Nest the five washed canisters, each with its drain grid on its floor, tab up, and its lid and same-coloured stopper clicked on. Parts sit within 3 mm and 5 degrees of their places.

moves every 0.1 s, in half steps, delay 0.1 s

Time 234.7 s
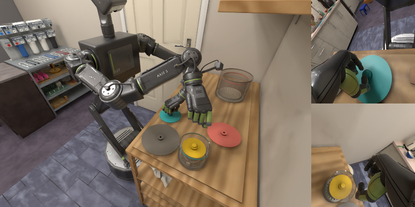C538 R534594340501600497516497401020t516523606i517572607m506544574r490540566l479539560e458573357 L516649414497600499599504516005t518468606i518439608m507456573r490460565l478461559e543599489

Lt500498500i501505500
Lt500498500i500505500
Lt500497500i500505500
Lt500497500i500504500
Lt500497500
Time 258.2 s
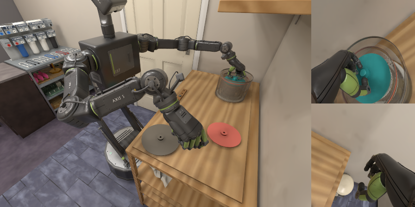C538 R518594317502600498577497436020t516523606i517572607m506544574r490540566l479539560e428577339 L631622467503600498419503558012t517472605i518434606m506457573r490460565l479461558e546578523

L486406497501506499500t500503501i500499501m500500501r500500501l500500501
L453428490500520500500t500493498i501508497m500500499r500500499l500500499
L421460483500532500500t500506503i499494503m500500501r500500501l500500501
L404494480500540500500
L401514477500544500500t500506502r500500501
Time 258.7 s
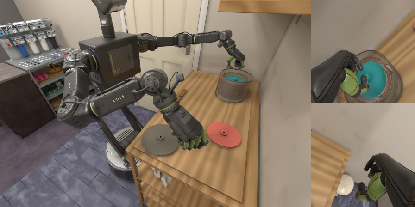C538 R518594317502600498577497436020t516523606i517572607m506544574r490540566l479539560e428577339 L620605464503600498430504571008t518470606i518437606m506456573r490460566l478461559e545573528

L400528476500550500500
L400532476500556500500e481502532
L401534474499558501500e486498525
L403534476500560503500e489502517
L403536476501564501500e496512504
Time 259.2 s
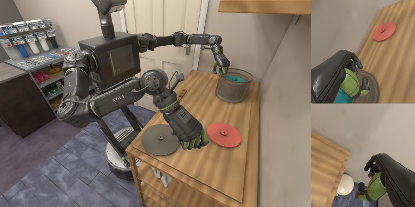C538 R518594317502600498577497436020t516523606i517572607m506544574r490540566l479539560e428577339 L594613458502600497471504596014t518474607i517432608m506456574r490460566l478461560e539573539

L403534476500566500500
L401538477499566501500
L401534477499564501500
L403534476501564501500
L404534477501562501500
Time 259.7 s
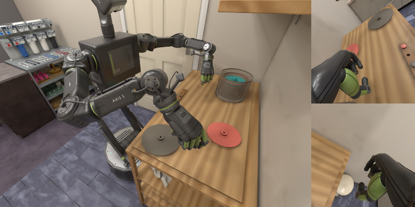C538 R518594317502600498577497436020t516523606i517572607m506544574r490540566l479539560e428577339 L568622453500600496530504595014t518474607i517432608m506456574r490460566l478461560e538577540

L404536477500560500500
L405536476500558500500
L405540476501554501500
L408544478501550501500e513526465
L414554481500546500500e510528465
